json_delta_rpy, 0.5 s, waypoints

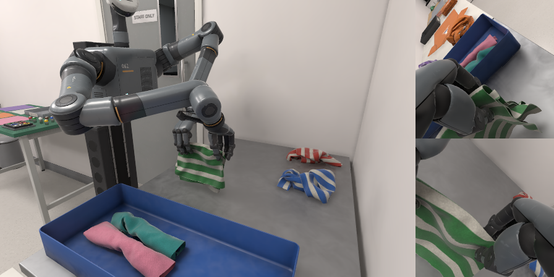R 582 -118 956, 5 -1 -100, 2 100 -1, 0, tips 18 42 122, 25 59 125, 6 58 125, -13 52 122. L 442 -114 952, 12 -1 -99, 5 100 0, 0, tips 18 -43 122, 25 -59 126, 6 -57 125, -13 -51 122. Base. Camera 885 -756 1260, -45 83 -32, 88 48 0

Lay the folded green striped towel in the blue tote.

{"right": {"position": {"x": 0.6, "y": 2.6, "z": 0.7}, "rotation": {"roll": 0.3, "pitch": -1.5, "yaw": 2.0}, "thumb": {"thumb_x": 3.5, "thumb_y": 27.6, "thumb_z": -14.0}, "index": {"index_x": -2.0, "index_y": -19.6, "index_z": -8.3}, "middle": {"middle_x": 0.0, "middle_y": -10.8, "middle_z": -5.0}, "ring": {"ring_x": -0.1, "ring_y": 0.1, "ring_z": -0.3}}, "left": {"position": {"x": -0.7, "y": -6.3, "z": 2.4}, "rotation": {"roll": 0.0, "pitch": 1.0, "yaw": 2.8}, "thumb": {"thumb_x": 3.2, "thumb_y": -26.2, "thumb_z": -13.4}, "index": {"index_x": -2.0, "index_y": 20.8, "index_z": -9.3}, "middle": {"middle_x": 0.0, "middle_y": 10.6, "middle_z": -5.1}, "ring": {"ring_x": -0.1, "ring_y": 0.1, "ring_z": -0.3}}}
